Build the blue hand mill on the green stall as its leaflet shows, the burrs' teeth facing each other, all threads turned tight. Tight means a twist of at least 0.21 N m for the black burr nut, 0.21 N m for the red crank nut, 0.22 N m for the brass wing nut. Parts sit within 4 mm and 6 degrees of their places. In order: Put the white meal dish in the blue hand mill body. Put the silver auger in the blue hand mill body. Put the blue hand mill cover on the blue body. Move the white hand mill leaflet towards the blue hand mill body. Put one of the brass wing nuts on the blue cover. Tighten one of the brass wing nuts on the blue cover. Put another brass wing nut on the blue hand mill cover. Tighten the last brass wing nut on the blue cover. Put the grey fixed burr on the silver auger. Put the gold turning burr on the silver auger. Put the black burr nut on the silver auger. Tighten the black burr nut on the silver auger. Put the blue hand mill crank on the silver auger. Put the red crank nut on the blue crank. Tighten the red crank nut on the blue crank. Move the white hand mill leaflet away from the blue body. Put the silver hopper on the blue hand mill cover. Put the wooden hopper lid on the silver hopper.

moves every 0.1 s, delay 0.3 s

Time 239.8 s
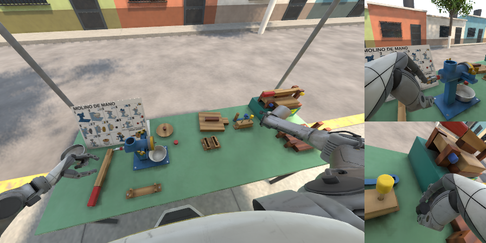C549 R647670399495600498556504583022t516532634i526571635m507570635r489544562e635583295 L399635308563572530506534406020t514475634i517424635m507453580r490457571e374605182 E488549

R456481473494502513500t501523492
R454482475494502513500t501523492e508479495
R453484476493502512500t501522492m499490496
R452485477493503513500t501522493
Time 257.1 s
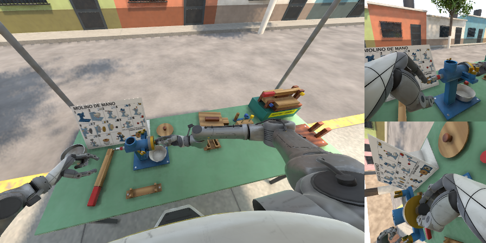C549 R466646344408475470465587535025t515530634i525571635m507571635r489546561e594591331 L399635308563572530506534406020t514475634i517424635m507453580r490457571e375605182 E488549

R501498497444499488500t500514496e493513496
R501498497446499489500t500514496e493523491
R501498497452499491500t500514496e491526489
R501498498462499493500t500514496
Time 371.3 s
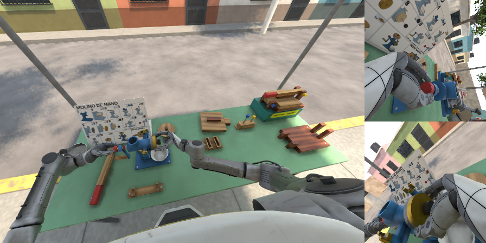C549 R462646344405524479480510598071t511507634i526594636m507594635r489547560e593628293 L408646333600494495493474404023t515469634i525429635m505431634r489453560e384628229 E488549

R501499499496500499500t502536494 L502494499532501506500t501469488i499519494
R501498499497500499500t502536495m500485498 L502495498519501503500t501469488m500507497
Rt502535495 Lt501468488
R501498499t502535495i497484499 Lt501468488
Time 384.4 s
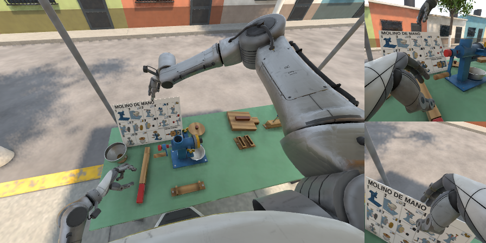C549 R452608402469590468474525593036t514524634i525577635m507575635r490543571e544530350 L436657302563572530505534406046t513481634i526418636m507418635r489456571e428633179 E488549

R493508506495502497500m500501500
R500504501
R503500500501501500500
R504500500
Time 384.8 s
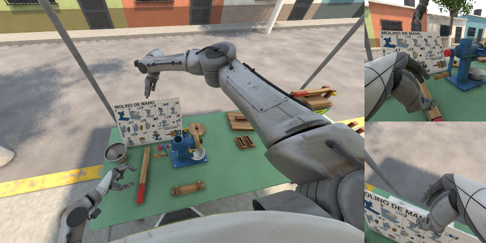C549 R443614409475585454481542588036t514525634i525576635m507577635r490543572e522544345 L437658302563572529505534406046t513481634i526418636m507418635r489456571e428633179 E488549

hold
hold
hold
hold
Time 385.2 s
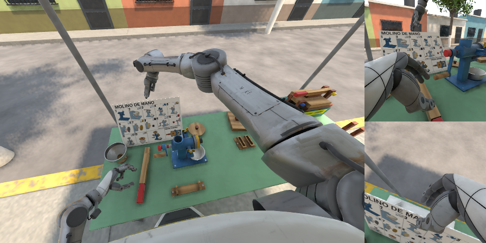C549 R443614410475585454482543589036t514525634i525576635m507577635r490543572e521544346 L436658302563572530505534406046t513481634i526418636m507418635r489456571e427633179 E488549

R503498498
R504498498
hold
hold
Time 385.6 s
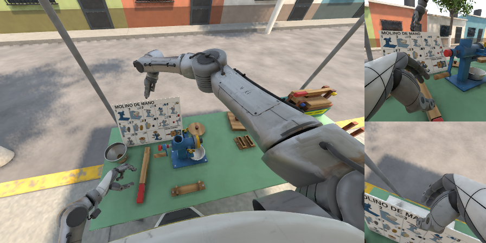C549 R443615410475585454482542589036t514525634i525576635m507577635r490543572e522544346 L436658302563572530505534406046t513481634i526418636m507418635r489456571e428633179 E488549

hold
R499506495
R497514492
R499517490
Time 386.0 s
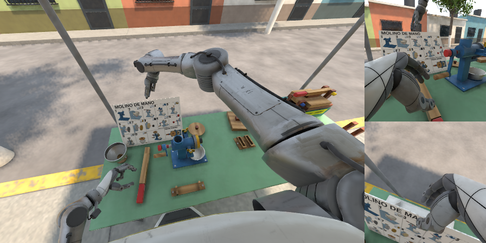C549 R444615410475585454482542589036t514525634i525576635m507577635r490543572e522544346 L436658302563572530505534406046t513481634i526418636m507418635r489456571e427633179 E488549

R502517489
R504516489
R504513490
R503507494
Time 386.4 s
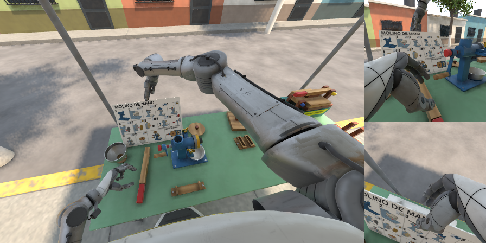C549 R443620407475585454482542589036t514525634i525576635m507577635r490543572e524546347 L436658302563572529505534406046t513481634i526418636m507418635r489456571e428633179 E488549

hold
R501499498
hold
Rt500501500i500498500m500499500
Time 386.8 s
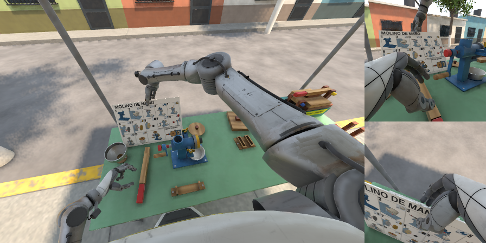C549 R443625404475585454482542589036t514525634i525576635m507577635r490543572e526547347 L436658302563572530505534406046t513481634i526418636m507418635r489456571e427633179 E488549

Rt501504500i500495500m500495500
Ri500495500
Rt501504500i500495500m500495500
Rt501503500i500495500m500495500
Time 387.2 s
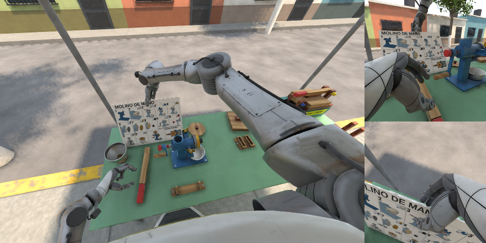C549 R443625404475585454482542589034t514525634i525575635m507576635r490543572e527547347 L436658302563572530505534406046t513481634i526418636m507418635r489456571e427633179 E488549

Rt500503500i500495500m500495500
Rt501503500i500495500m500495500
Rt501503500i500495500m500495500
Rt501504500i500495500m500495500
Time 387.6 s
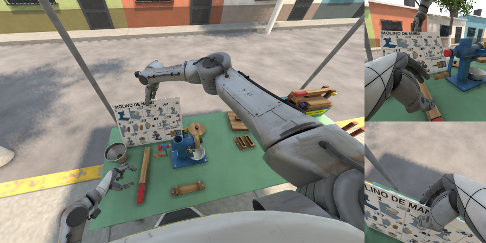C549 R443625404475585454482542589023t515530634i525569636m507569635r490543572e526547347 L436658302563572530505534406046t513481634i526418636m507418635r489456571e427633179 E488549

Ri500494500m500495500
Rt501504500i500494500m500495500
Ri500494500m500495500
Rt501504500i500495499m500495500
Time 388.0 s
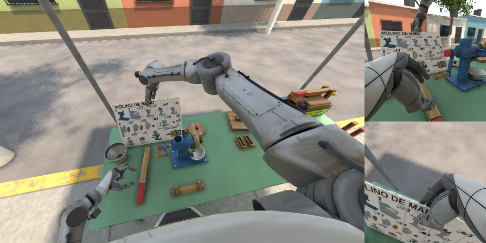C549 R443625404475585454482542589013t516534634i526562636m507563635r490543572e526547347 L436658302563572530505534406046t513481634i526418636m507418635r489456571e427633179 E488549

Rt501504500i500498499m500496500
Rm500497500
Rt501504501
Rt501510497i498494498m499494497r500500498
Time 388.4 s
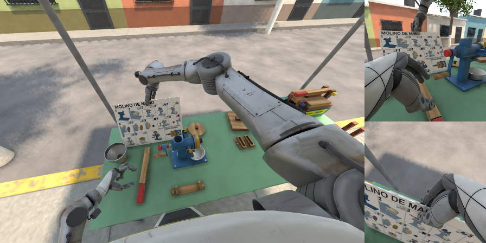C549 R443625404475585454482542589002t516538634i526556636m507557635r490543572e526547347 L436658302563572529505534406046t513481634i526418636m507418635r489456571e427633179 E488549

Rt502522491i497488495m499488493r500500497
Rt504531484i496483492m498484490r500500497
Rt503530485r500500497
R502497497501500500500t503531485i493484493m496484491r500500497e499496500
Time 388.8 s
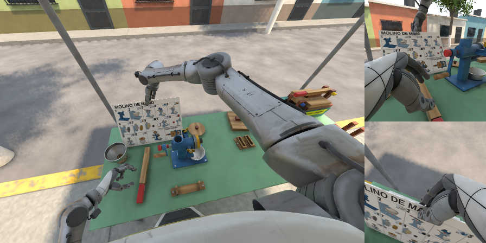C549 R443625404475585454482542589000t517541634i525556635m507555635r490543570e526547347 L436658302563572530505534406046t513481634i526418636m507418635r489456571e427633179 E488549

R503492489505499501500t504532485i491485494r500500497e513480504 Le499501502
R506486479510499502500t504532485r500500497
R509483469513500503500t504532484i491485493m497485491r500501497
R510483462514500503500t504532485r500501497
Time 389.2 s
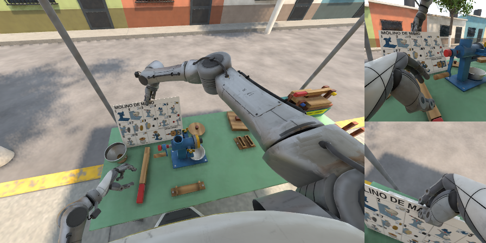C549 R443624402475586456482540590000t517541634i530553635m508554635r490543566e529543348 L437658302563572529505534406046t513481634i526418636m507418635r489456571e428633179 E488549

R510482460514500503500t504532485r500501497
R509480463512499504500t505532485
R507473478507499503500t505533484r500501498
R507465493503500502500t505533484
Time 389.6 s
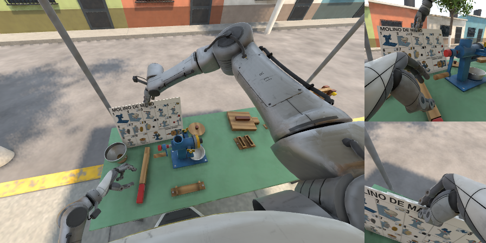C549 R446618390472593476481519596000t517540634i529552635m506554635r490544562e541525349 L436658302563571530505534406046t513481634i526418636m507418635r489456571e427633179 E488549

R511461503t505533484r499502499e511471493
R518464505t505533484
R531475508t505533484i492485492
R544486510t505533484e535488495
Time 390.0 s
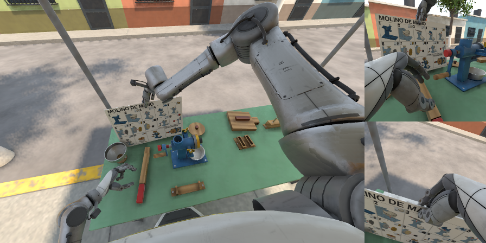C549 R450605385469593483480511597000t517541634i529553635m506554635r489546560e549517347 L436658302563572529505534406046t513481634i526418636m507418635r489456571e427633179 E488549

R551494511t505533484e538490494
R552494510t505532484
R551494509t505532485
R550494509t504531485m499487492
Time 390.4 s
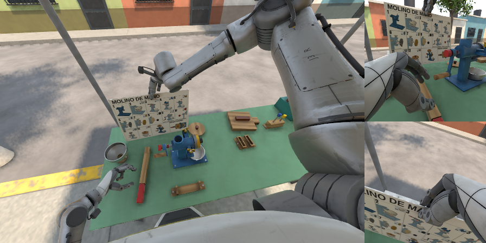C549 R466598389469593482480512597000t517541634i523555635m506554635r489547560e563510345 L436657302563572529505534406046t513481634i526418636m507418635r489456571e427633179 E488549

R550495510t504531485e533492488
R550495509t504531485
R550495509t504531485
R550495510t504531485
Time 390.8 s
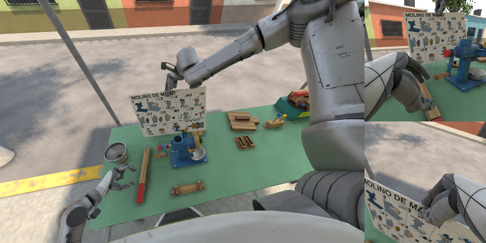C549 R487597393469593482480512597000t517541634i523555635m507553635r489547560e580508340 L436657302563572530505534406046t513481634i526418636m507418635r489456571e427633179 E488549

R550495510t503531485e524492485
R550496509t503531485e525497486
R549496509t503531485e527502486
R549496509t503531485
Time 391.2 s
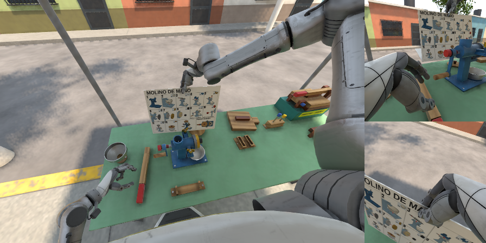C549 R508595398468593482480512597000t517541634i523555635m507553635r489547560e593505334 L436657302563572529505534406046t513481634i526418636m507418635r489456571e427633179 E488549

R549496510t503531485
R549496510t502531485
R548496509t502531485
R549496509t502531485
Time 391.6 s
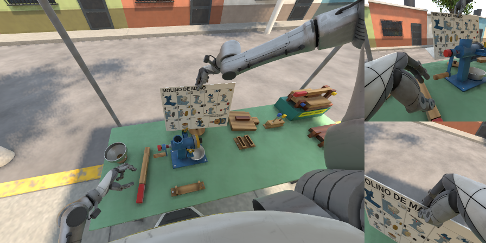C549 R526595402468593482480512597000t517541634i523555635m507553635r489547560e605506327 L436658302563572529505534406046t513481634i526418636m507418635r489456571e427633179 E488549

R549495509t502531485e517506489
R550496509t502531485
R549495509500500499500t501531485
R549496506t501531485
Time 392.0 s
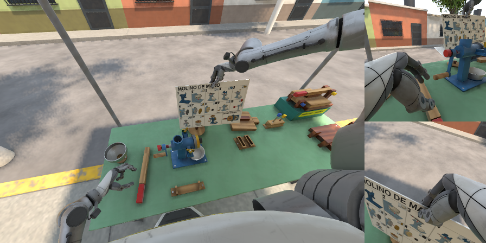C549 R547594407468593482480512597000t517541634i523555635m507553635r489547560e614508321 L436658302563572529505534406046t513481634i526418636m507418635r489456571e427633179 E488549

R548496498t501531485
R547496488t501531485e519505481
R541496475t501531485e521500473
R533496465t501531485
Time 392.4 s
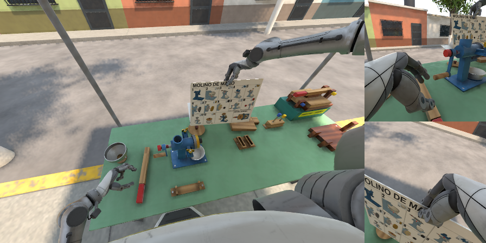C549 R571593410468593482480512597000t517541634i523555635m507553635r489547560e622513315 L436658302563572529505534406046t513481634i526418636m507418635r489456571e426633179 E488549

R526497457t500531485
R521497454t500531485
R519498452t500531485
R518499452t500531485
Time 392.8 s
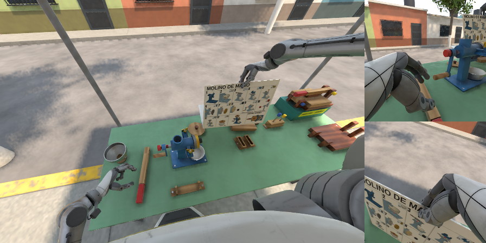C549 R585592399469593482480512597000t517541634i523555635m507553635r489547560e632513301 L436657302563572529505534406046t513481634i526418636m507418635r489456571e426633179 E488549

R519499452t500531485i498483492
R520499452t499531485
R521500453t499531485i497484493
R522501454t499532485i494488495
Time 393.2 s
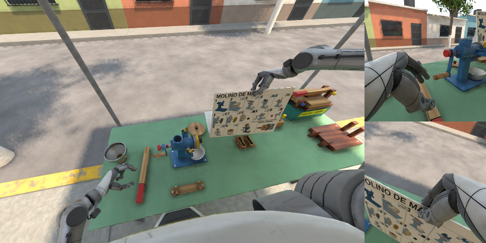C549 R594592377469593483480511597000t517541634i524555635m507553635r489547560e642517281 L436657302563572529505534406046t513481634i526418636m507418635r489456571e426633180 E488549

R524502455t499532485i494492496m498483490e508515453
R526502456499500500500t499531485i494491496e506518451
R527503456t499530485i495487494e503518452
R528503457t499530486i495484493
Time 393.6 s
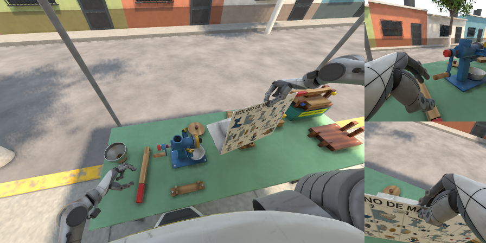C549 R603593361469593483480511597000t517541634i527553635m507556636r489547560e647522260 L436657302563572529505534406046t513481634i526418636m507418635r489456571e426633180 E488549

R528503458t499530486i496482492m499486492
R529504459t499530486i497480491
R533504463t499530486i501479490
R539505469t498530485i500480490e493498475
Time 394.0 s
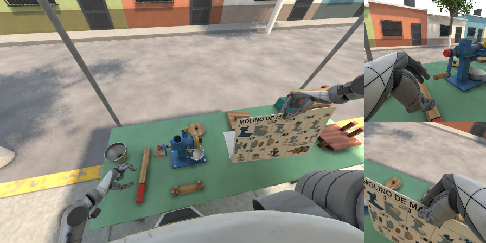C549 R615595343469593483480511597000t517542633i521556636m506553635r489547560e646530239 L436658303563572529505534406046t513481634i526418636m507418635r489456571e426633180 E488549

R544506478t498531485i497484492e496490492
R547507487t498531485i497487494m496484490e500493504
R549507497499499499500t498532485i497491496m496483489
R549508503t498532485
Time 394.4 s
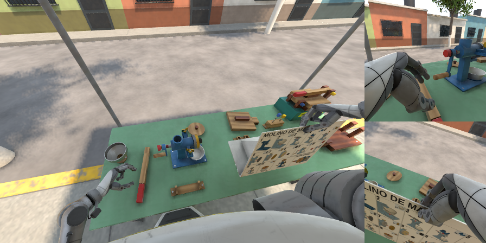C549 R632598328468593483480511597000t517541634i526552634m509555636r489547560e644530229 L436657303563572530505534406046t513481634i526418636m507418635r489456571e426633181 E488549

R549507506t498531485i497488495
R547507507t498531485i496486494m499485491
R544509506500499499500t498531485m499486492
R538512505t498531485e505504531
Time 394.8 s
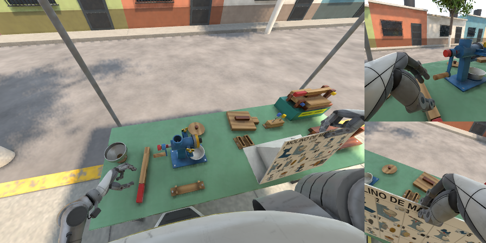C549 R653602328468593482479512597000t517541634i526555636m506553635r489547560e646530235 L436657303563572530505534406046t513481634i526418636m507418635r489456571e426633180 E488549

R523515503t498531485e503505522
R508516501t498531485m497485491
R500510499t498531485
R498502499t498531485
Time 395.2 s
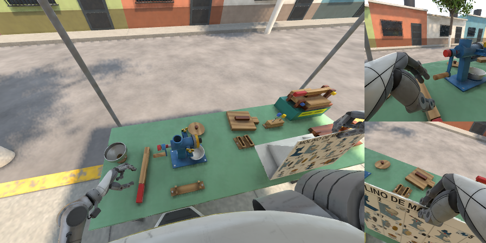C549 R669608331468593482478512597000t517541634i526554636m508554635r489547560e647532247 L435658302563572529505534406046t513481634i526418636m507418635r489456571e426633180 E488549

Rt498531485
Rt498531485
Rt498531485
Rt498531485
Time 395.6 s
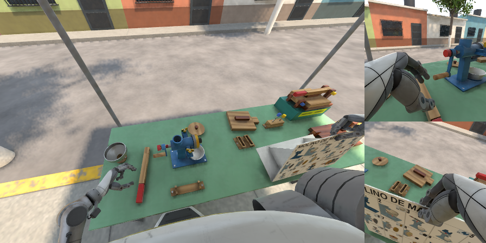C549 R669611331469593482478512597000t517541634i526554636m508554635r489547560e648532248 L435658302563572530505534406046t513481634i526418636m507418635r489456571e426633180 E488549

R498498499t498531485
R497498499t498531485
R497497499t498531485
Rt498531486
